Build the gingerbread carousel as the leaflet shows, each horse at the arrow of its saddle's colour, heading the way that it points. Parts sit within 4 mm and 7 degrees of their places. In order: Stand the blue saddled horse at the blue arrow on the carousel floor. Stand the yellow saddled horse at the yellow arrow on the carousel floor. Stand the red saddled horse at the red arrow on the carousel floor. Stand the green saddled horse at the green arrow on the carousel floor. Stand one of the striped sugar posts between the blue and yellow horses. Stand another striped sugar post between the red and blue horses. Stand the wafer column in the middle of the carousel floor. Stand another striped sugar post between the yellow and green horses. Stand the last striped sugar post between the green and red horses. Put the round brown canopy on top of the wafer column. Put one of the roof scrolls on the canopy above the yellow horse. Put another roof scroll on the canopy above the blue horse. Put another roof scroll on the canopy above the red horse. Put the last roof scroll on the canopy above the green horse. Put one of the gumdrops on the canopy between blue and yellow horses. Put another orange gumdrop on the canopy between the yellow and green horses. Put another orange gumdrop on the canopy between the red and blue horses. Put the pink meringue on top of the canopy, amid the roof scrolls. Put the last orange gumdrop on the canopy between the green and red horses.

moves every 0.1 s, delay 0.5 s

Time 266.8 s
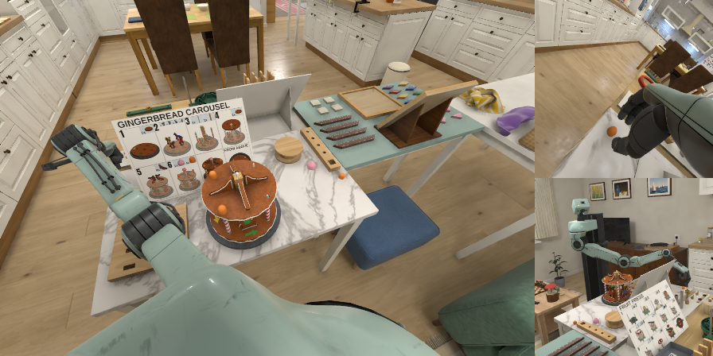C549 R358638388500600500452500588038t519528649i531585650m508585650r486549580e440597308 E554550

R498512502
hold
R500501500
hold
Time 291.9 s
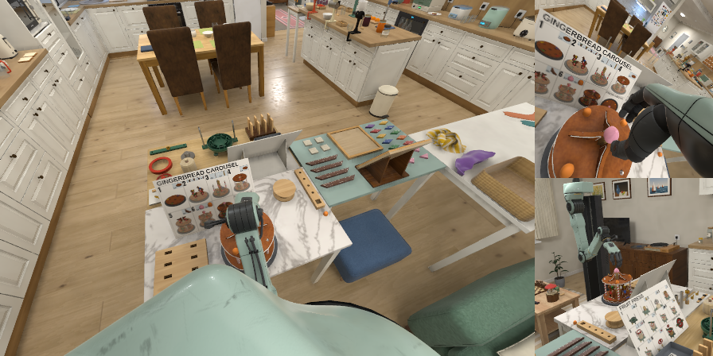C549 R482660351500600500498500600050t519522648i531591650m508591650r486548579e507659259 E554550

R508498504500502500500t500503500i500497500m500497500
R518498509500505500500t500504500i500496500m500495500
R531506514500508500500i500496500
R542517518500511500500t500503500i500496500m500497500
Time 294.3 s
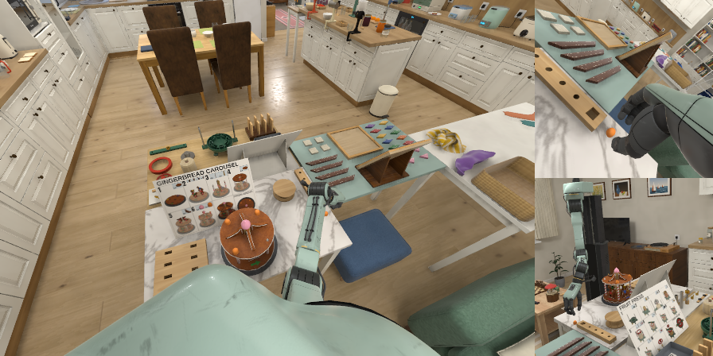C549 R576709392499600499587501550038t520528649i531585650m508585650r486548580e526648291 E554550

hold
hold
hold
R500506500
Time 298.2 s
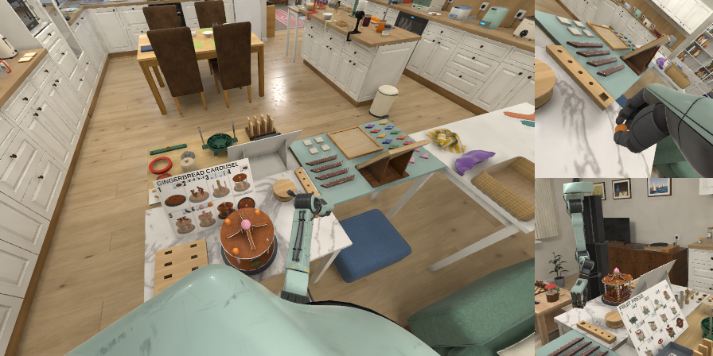C549 R555703377501600501582499557012t520540649i531570650m507573650r486550570e516657269 E554550

R458476471499493501500
R458477471499493501500
R457477470499494501500
R459479472498495501500
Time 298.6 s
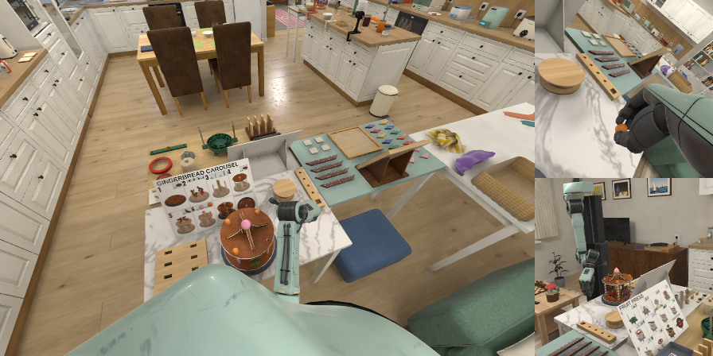C549 R536692364501600501575499566012t520540648i531571650m507573650r486551568e512660256 E554550

R462483475498495501500
R472493481499496501500
R485505489t499509498
R494508496
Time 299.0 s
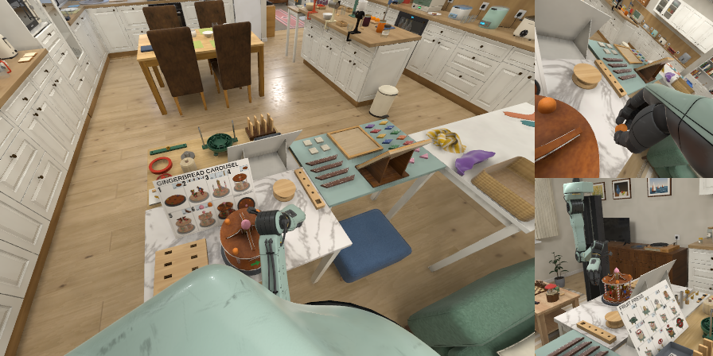C549 R517682351501600502568498573012t520540648i531571650m507573650r486552567e511660246 E554550

R498504499
hold
hold
hold
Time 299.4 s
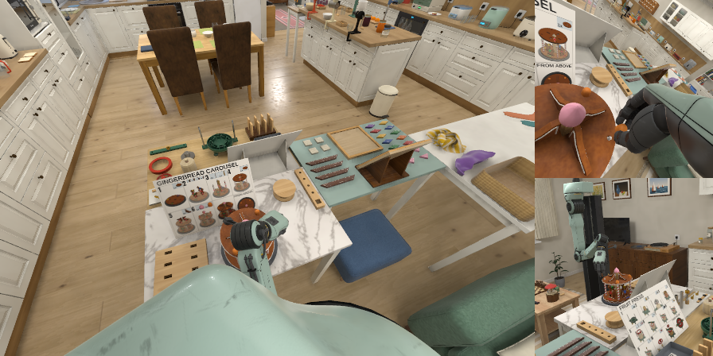C549 R503676341500600501564499577012t520540648i531571650m507573650r486552567e513660242 E554550

hold
hold
R498502501
R497505501499499499500
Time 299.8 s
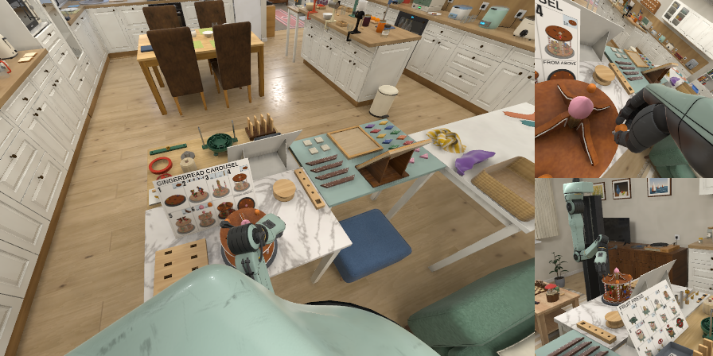C549 R502678340500600501564500577012t520540649i531570650m507573650r486552567e513660242 E554550

R498506500
R499505500500500500500
R500504500
R500503499
R500504499
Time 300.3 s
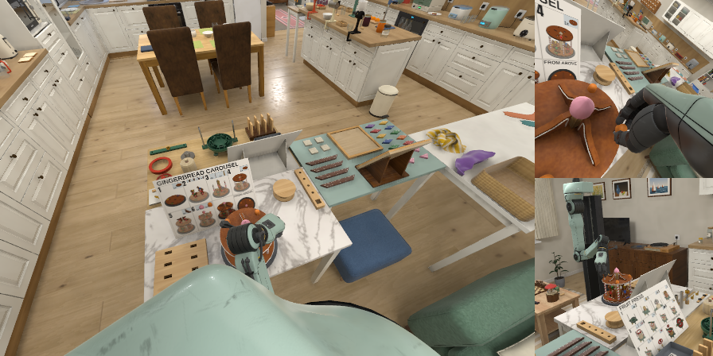C549 R502679341500600500563500577012t520540649i531570650m507573650r486552567e513660242 E554550

R500505500
R500505501
R500504500
hold
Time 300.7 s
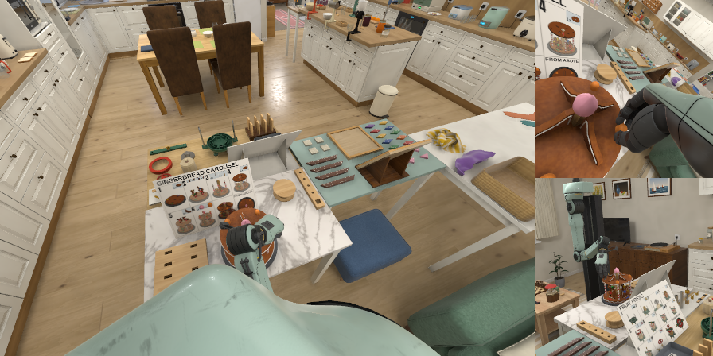C549 R501681341500600500563500577012t520540649i531570650m507573650r486552567e513660242 E554550

R500501500
hold
hold
Rt499507498i499497499m500497499
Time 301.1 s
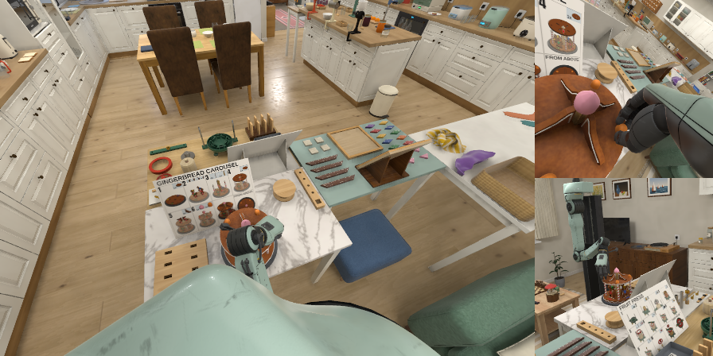C549 R501683341500600500563500577012t520540649i531570650m507573650r486552567e513660241 E554550

Rt500502500i500499500m500499500
Rt500499500i500501500m500501500
hold
Rt500499500i500501500m500501500
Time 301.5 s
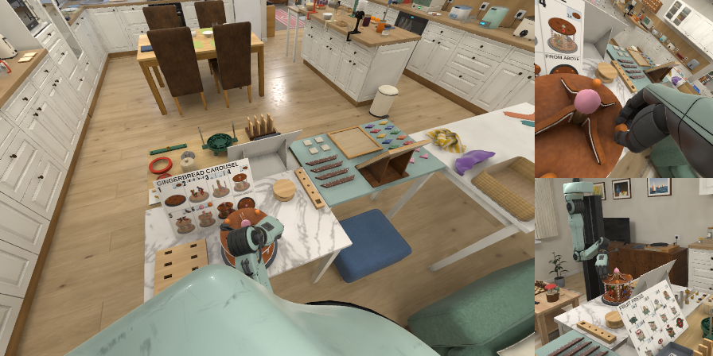C549 R501683341500600500563500577012t520540649i531570650m507573650r486552567e513660241 E554550

Rt500499500i500501500m500501500
Rt500497500i500503500m500503500
Rt500493500i500508500m500507500r500498503
Rt500488500i500511500m500510500r500497507
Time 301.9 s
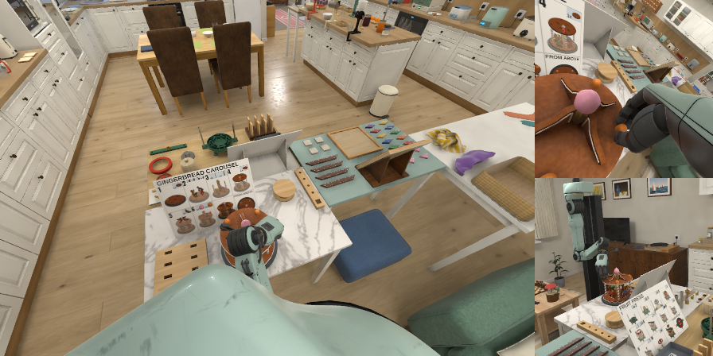C549 R501683341500600500563500577015t519538649i531572650m507574650r486552567e513660241 E554550

Rt500487500i500509500r500497508
Rm501503500r500499507
Rt500499500r500500505
R500499500t500503500
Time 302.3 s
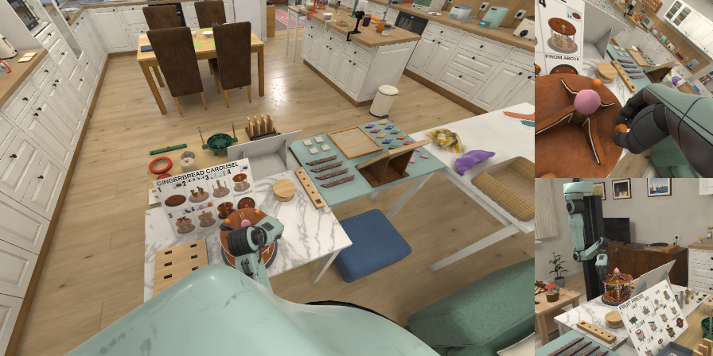C549 R501683341500600500563500577022t519535649i531576650m507578650r486551568e513660241 E554550

R500493500t500504500r500500502
R500485500
R500476500
R500469500
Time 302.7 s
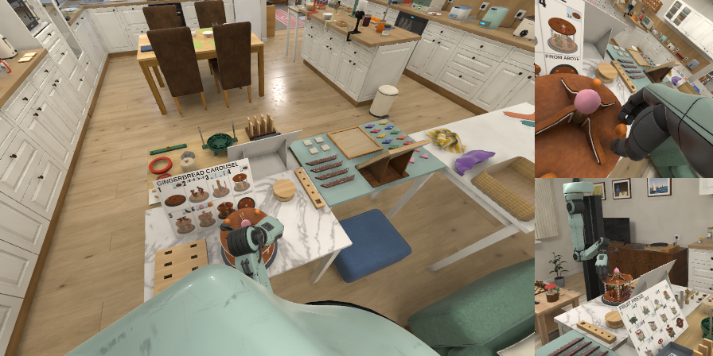C549 R501683341500600500563500577042t519524649i531585650m508585650r486549578e513660241 E554550

R500467500
R500468500
R500475500
R500484500
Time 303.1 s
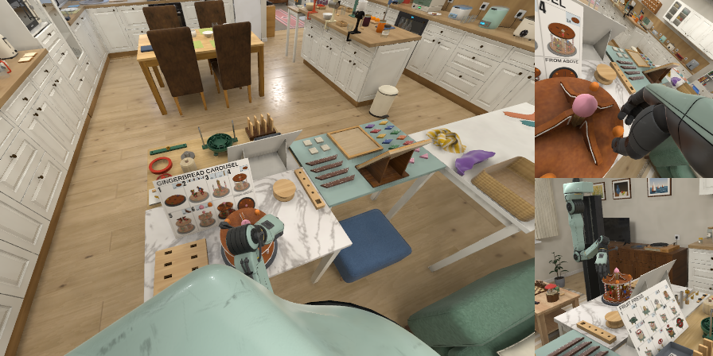C549 R501677341500600500563500577038t519527649i531585650m508584650r486549579e512660244 E554550

R500492500
hold
hold
hold
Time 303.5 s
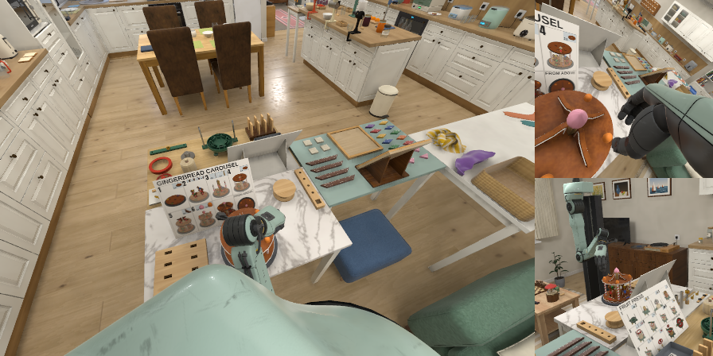C549 R501664341500600500563500577038t519528649i531585650m508584650r486549579e509660251 E554550

hold
hold
hold
hold
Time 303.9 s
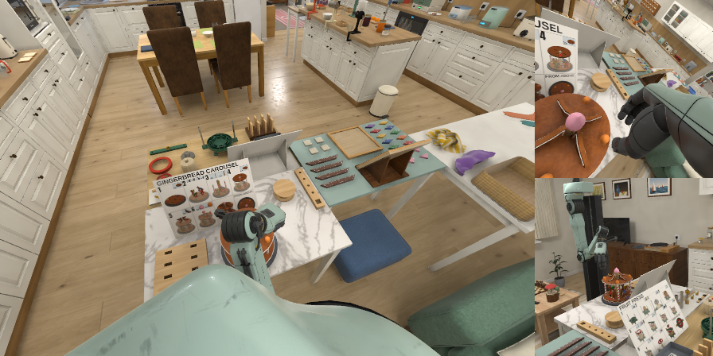C549 R501661341500600500563500577038t519528649i531585650m508584650r486549579e509660253 E554550

hold
hold
hold
hold
